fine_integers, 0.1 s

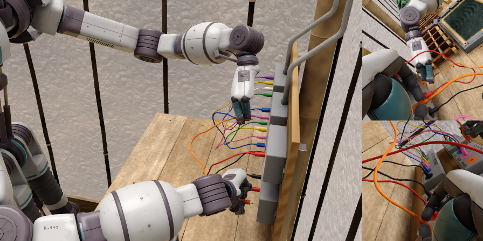R 745 -255 114, 46 16 -87, 27 91 31, 0, tips 24 44 133, 27 72 135, 9 56 78. L 752 -69 277, 17 -5 -98, 19 98 -2, 0, tips 25 -43 133, 27 -70 135, 9 -56 78. Base. Camera 571 -1038 872, -1 85 -52, 100 2 0
74520,-25514,11389,4761,26396,3455,0,2405,4409,13318,2700,7184,13485,907,5550,7822,75208,-6884,27745,2789,29543,-574,0,2459,-4290,13345,2724,-6975,13497,858,-5612,7799,0,0,0

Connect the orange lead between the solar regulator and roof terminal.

74517,-25544,11354,4784,26386,3448,16,2476,4921,13106,2796,6677,13192,910,5553,7814,77977,-7201,26659,3073,29290,1394,53,2559,-4990,13045,2924,-6275,13098,858,-5612,7899,5,-6,0
